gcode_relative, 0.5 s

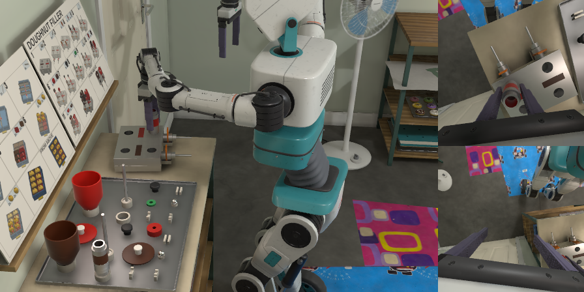R 382 -336 297, 0 0 -100, 0 100 0, 128. L 552 -14 98, 0 0 -100, -8 100 0, 50. Base. Camera -351 1618 1128, 31 -79 -52, -93 -37 1

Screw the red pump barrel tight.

T2 G91 G1 X0.0 Y0.1 Z-0.1 A0.2 B-0.1 C56.2 S49.7
